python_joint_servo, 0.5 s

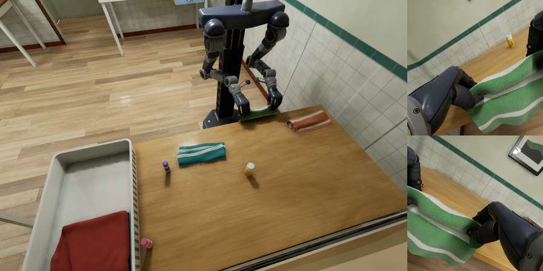R joints -4 -18 -17 122 -19 -39 24, 440 -82 869, 48 17 -86, 87 1 49, 6, tips 20 33 125, 23 57 127, 2 52 128, -13 48 122, -28 49 109. L joints 24 -23 -36 122 -9 -36 5, 438 90 868, 47 -18 -86, -88 0 -48, 6, tips 21 -32 125, 21 -55 127, 2 -51 127, -12 -47 121, -28 -49 109. Torso joints 555. Base. Camera 1158 -553 1733, -58 14 -80, 26 97 -1
right.servo_j([-0.071, -0.306, -0.289, 2.122, -0.330, -0.683, 0.415])
right.gripper.move(0.006)
right.move_thumb(0.020, 0.033, 0.125)
right.move_index(0.023, 0.057, 0.127)
right.move_middle(0.002, 0.052, 0.128)
right.move_ring(-0.013, 0.048, 0.122)
right.move_little(-0.028, 0.049, 0.109)
left.servo_j([0.426, -0.408, -0.620, 2.134, -0.160, -0.632, 0.086])
left.gripper.move(0.006)
left.move_thumb(0.021, -0.032, 0.125)
left.move_index(0.021, -0.055, 0.127)
left.move_middle(0.002, -0.051, 0.127)
left.move_ring(-0.012, -0.047, 0.121)
left.move_little(-0.028, -0.049, 0.109)
torso.move(0.555)
base.move(0.000, 0.000, 0.000)

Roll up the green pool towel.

right.servo_j([-0.058, -0.139, -0.268, 2.016, -0.219, -0.826, 0.376])
right.gripper.move(0.000)
right.move_thumb(0.019, 0.066, 0.110)
right.move_index(0.019, 0.032, 0.117)
right.move_middle(0.005, 0.038, 0.120)
right.move_ring(-0.013, 0.047, 0.122)
left.servo_j([0.496, -0.202, -0.720, 2.025, -0.161, -0.806, 0.208])
left.gripper.move(0.000)
left.move_thumb(0.019, -0.067, 0.110)
left.move_index(0.019, -0.031, 0.116)
left.move_middle(0.005, -0.038, 0.120)
left.move_ring(-0.012, -0.045, 0.120)
left.move_little(-0.028, -0.050, 0.109)
